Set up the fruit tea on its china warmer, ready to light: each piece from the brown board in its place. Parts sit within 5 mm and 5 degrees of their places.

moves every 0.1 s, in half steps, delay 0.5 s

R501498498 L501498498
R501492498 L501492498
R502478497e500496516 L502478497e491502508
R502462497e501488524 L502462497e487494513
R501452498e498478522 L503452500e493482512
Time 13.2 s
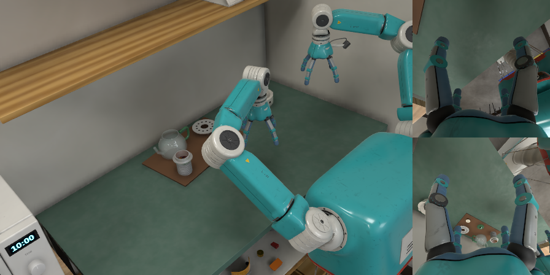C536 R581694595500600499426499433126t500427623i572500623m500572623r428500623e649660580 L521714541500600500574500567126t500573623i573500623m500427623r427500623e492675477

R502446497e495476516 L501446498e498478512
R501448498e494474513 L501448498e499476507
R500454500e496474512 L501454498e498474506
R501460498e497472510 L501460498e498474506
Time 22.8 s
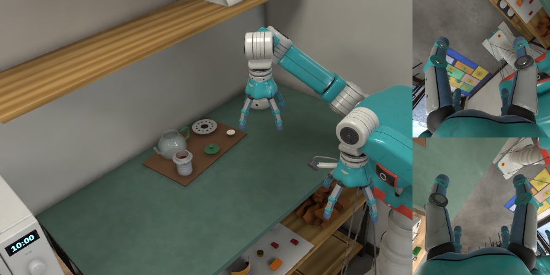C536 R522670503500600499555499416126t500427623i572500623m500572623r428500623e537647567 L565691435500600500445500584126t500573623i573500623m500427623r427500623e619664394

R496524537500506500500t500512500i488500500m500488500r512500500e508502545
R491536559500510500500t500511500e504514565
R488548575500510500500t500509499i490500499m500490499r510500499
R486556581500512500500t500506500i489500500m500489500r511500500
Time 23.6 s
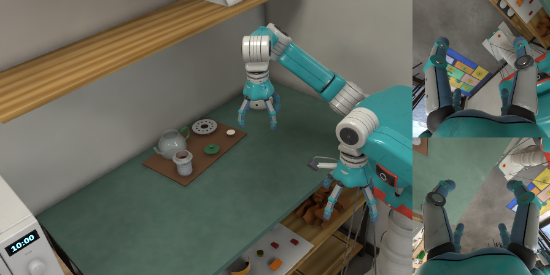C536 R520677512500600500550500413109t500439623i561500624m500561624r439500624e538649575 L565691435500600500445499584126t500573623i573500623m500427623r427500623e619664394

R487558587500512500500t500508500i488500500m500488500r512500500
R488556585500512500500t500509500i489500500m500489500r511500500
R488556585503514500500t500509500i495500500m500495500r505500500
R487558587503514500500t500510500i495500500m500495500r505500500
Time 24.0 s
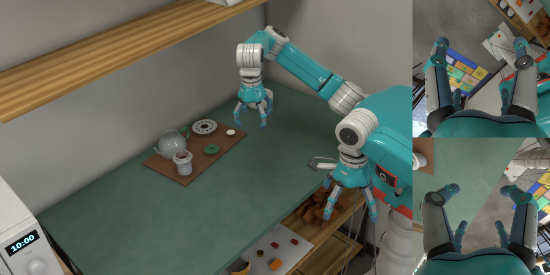C536 R516691531500600499542499409089t500446623i549500623m500549623r451500623e539658594 L565691435500600500445500584126t500573623i573500623m500427623r427500623e619664394

R485558586500512500500t500505500i498500500m500498500r502500500
R488556585500512500500t500507499i486500497m500487497r514500497
R488558585500514500500t500503500i499500500m500498500r502500500
R487558587502514501500t500507499i491500498m500491498r509500498
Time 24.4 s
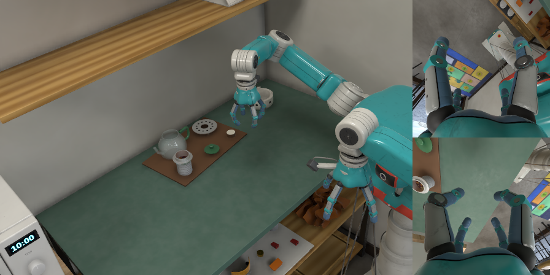C536 R513704550500600499532499405068t500455623i536500623m500536623r464500623e545669610 L565691435500600500445500584126t500573623i573500623m500427623r427500623e619664394

R485558586502512501500t500503500i505500501m500504501r495500501e545530531
R487558587500512500500e541528525
R488556585500512500500e535526520
R487558587502514501500
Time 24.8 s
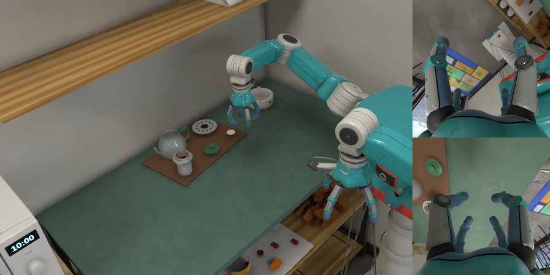C536 R510718568500600499522499403053t500464623i529500623m500530622r471500623e555678621 L565691435500600500445500584126t500573623i573500623m500427623r427500623e619664394

R485558586502514501500
R488558585500514500500m500501500
R488558585500512500500e513510506
R487558587502512501500e507510503
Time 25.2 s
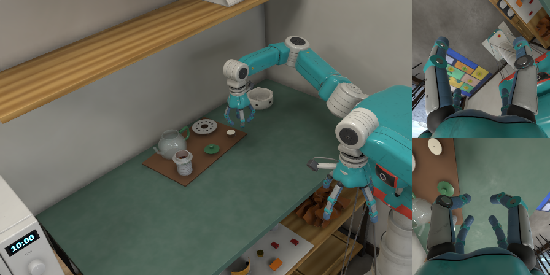C536 R507731587500600499513499401050t500467623i531500623m500530623r469500623e565685628 L565691435500600500445500584126t500573623i573500623m500427623r427500623e619664394

R487556584502512501500e502506501
R488554575502512501500
R490548561502510501500
R493538543502508501500e483484492
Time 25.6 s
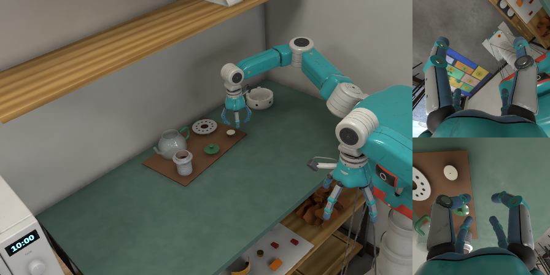C536 R503745606500600499502499400051t500467623i533500623m500532623r468500623e571688631 L565691435500600500445500584126t500573623i573500623m500427623r427500623e619664394

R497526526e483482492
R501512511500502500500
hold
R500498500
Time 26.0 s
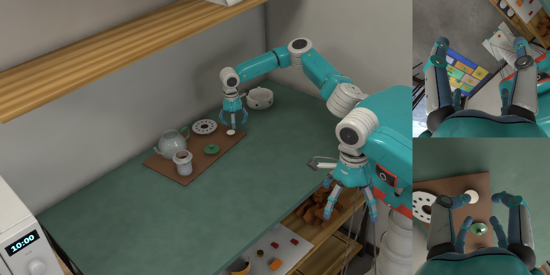C536 R500758623500600500493500400052t500467623i533500623m500532623r467500623e571689631 L565691435500600500445499584126t500573623i573500623m500427623r427500623e619664394

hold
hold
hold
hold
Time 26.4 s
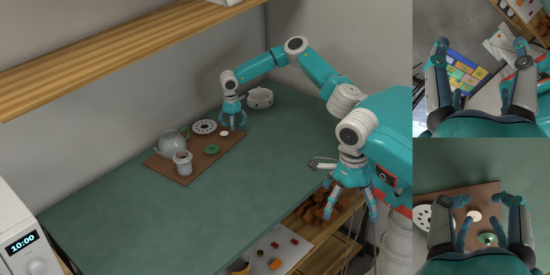C536 R500763628500600500490500400052t500467623i533500623m500532623r467500623e568686630 L565691435500600500445500584126t500573623i573500623m500427623r427500623e619664394

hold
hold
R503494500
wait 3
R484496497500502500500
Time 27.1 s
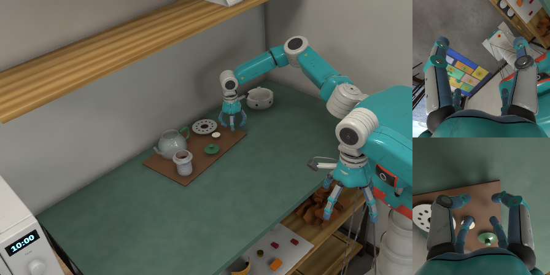C536 R499763628500600500490500400052t500467623i533500623m500532623r467500623e568686630 L565691435500600500445500584126t500573623i573500623m500427623r427500623e619664394

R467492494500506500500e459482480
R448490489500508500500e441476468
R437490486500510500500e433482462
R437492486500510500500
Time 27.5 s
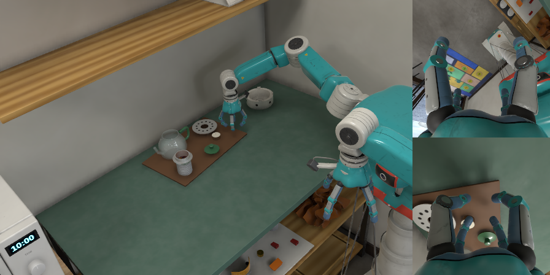C536 R500762628500600500490500400052t500467623i533500623m500532623r467500623e568686630 L565691435500600500445500584126t500573623i573500623m500427623r427500623e619664394

R446496487502508501500
R462504493502506501500
R477508497
hold
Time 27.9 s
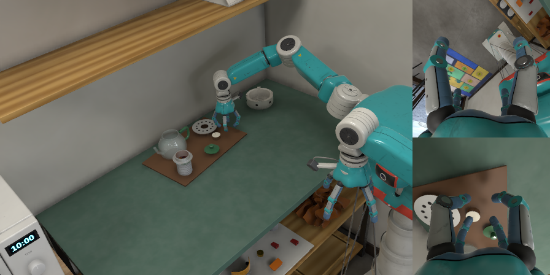C536 R491761626500600500486500401052t500467623i533500623m500533623r467500623e561683626 L565691435500600500445500584126t500573623i573500623m500427623r427500623e619664394

hold
hold
R500498500
hold
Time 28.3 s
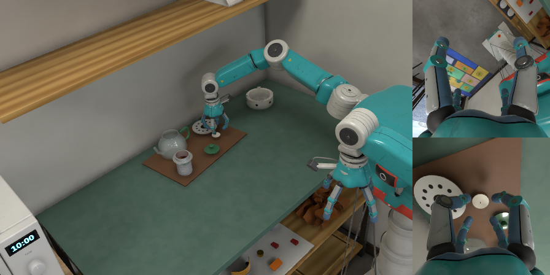C536 R480762624500600500480500402052t500467623i533500623m500533623r467500623e548682618 L565691435500600500445500584126t500573623i573500623m500427623r427500623e619664394

hold
hold
R503512500
R503526500e496512499
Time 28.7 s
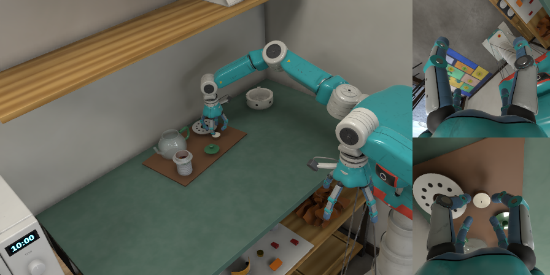C536 R480762624500600500480500402052t500467623i533500623m500533623r467500623e547682617 L565691435500600500445500584126t500573623i573500623m500427623r427500623e619664394

R502532501
R503532502
R502524501499500502500
R502514501
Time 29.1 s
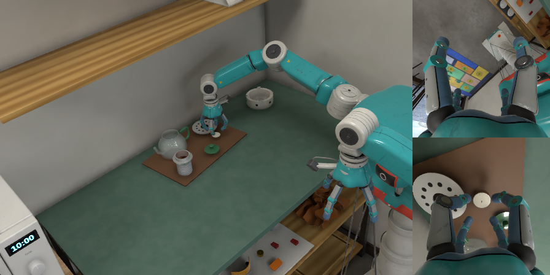C536 R479763624500600500480500402052t500467623i533500623m500533623r467500623e546682616 L565691435500600500445500584126t500573623i573500623m500427623r427500623e619664394

R502506501
hold
hold
Rt500503500i496500500m500496500r504500500
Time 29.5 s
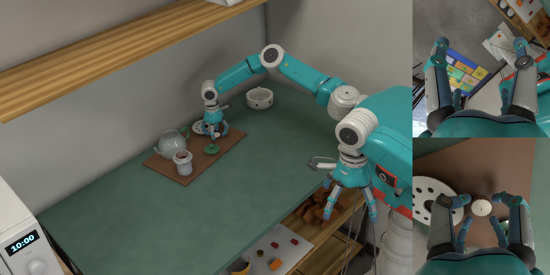C536 R480770624500600500480500402052t500467623i533500623m500533623r467500623e544685616 L565691435500600500445500584126t500573623i573500623m500427623r427500623e619664394

Rt500511500i488500500m500488500r512500500
Rt500511500i488500500r512500500
Rt500511500i488500500m500488500r512500500
Rt500502499i495500498m500495498r505500498
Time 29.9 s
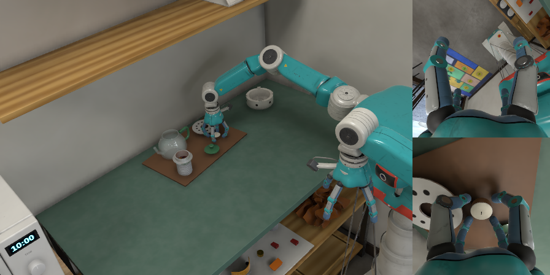C536 R480772624500600500480500402052t500467623i533500623m500533623r467500623e544685615 L565691435500600500445500584126t500573623i573500623m500427623r427500623e619664394

Rt500509496i485500493m500485493r515500493
Rt500516491i475500486m500475486r525500486
Rt500519490i472500484m500472484r528500484
hold
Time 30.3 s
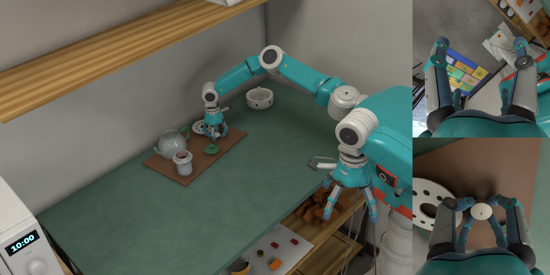C536 R480772624500600500480500402035t500476623i524500624m500524624r476500624e544685615 L565691435500600500445500584126t500573623i573500623m500427623r427500623e619664394

Rm500474485
Rr526500485
hold
hold
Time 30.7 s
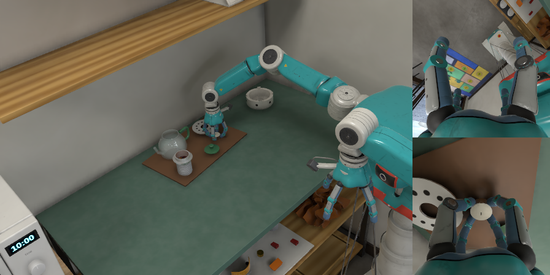C536 R480772624500600500480500402032t500477622i523500623m500523623r478500623e544685615 L565691435500600500445500584126t500573623i573500623m500427623r427500623e619664394

R500478500
R505458504500502500500
R522450523500508500500
R541454545500516500500
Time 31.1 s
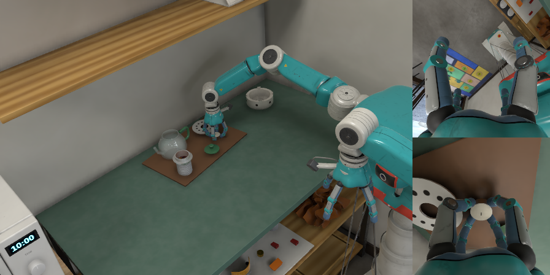C536 R480772624500600500480500402031t500478622i523500623m500522622r478500623e544685615 L565691435500600500445500584126t500573623i573500623m500427623r427500623e619664394

R555464562500520500500
R563474571500520500500
R567480577498520499500
R567484577498520499500
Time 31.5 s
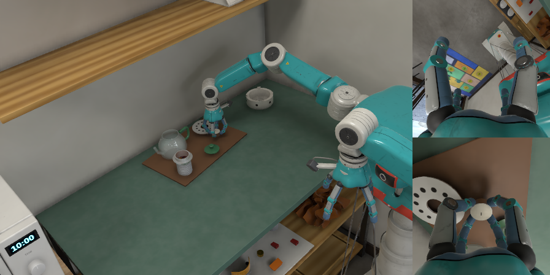C536 R480766625500600500479500402031t500478622i523500623m500522622r478500622e546684616 L565691435500600500445500584126t500573623i573500623m500427623r427500623e619664394

R567486577500520500500
R568486578500520500500e551500520
R567484577500520500500e547502518
R567486577500522500500e541500513
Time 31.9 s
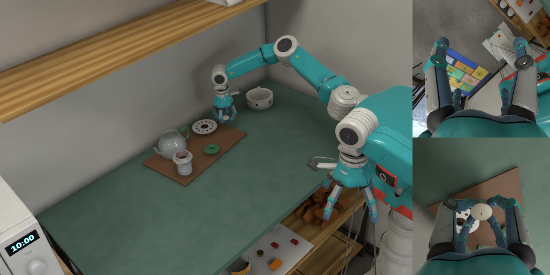C536 R493759639500600500464500407031t500478622i523500623m500522622r478500622e558682624 L565691435500600500445500584126t500573623i573500623m500427623r427500623e619664394

R567486577501522498500e532500508
R565486575500520500500e528504507
R565488575500520500500e523508506
R565492575500520500500
